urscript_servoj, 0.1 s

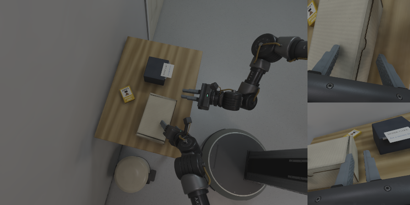R joints 40 28 -104 99 78 -50 -148, 573 -179 123, 96 0 -28, 0 -100 -1, 20. L joints 62 16 -89 81 -34 -31 -147, 603 -19 87, 44 -45 -78, -86 2 -50, 70. Torso joints 888. Base. Camera 615 133 953, 10 -27 -96, -96 -27 -2
servoj([0.6987, 0.4915, -1.8136, 1.7262, 1.3657, -0.8711, -2.5876]) # right
rq_move(210) # right
servoj([1.0743, 0.2712, -1.5609, 1.4192, -0.5918, -0.5357, -2.5688]) # left
rq_move(93) # left
set_torso([0.888])
set_base([0.000, 0.000, 0.0000])

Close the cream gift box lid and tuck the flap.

servoj([1.0611, 0.2666, -1.5702, 1.3984, -0.5706, -0.5274, -2.5851]) # left
set_base([0.000, 0.000, 0.0003])
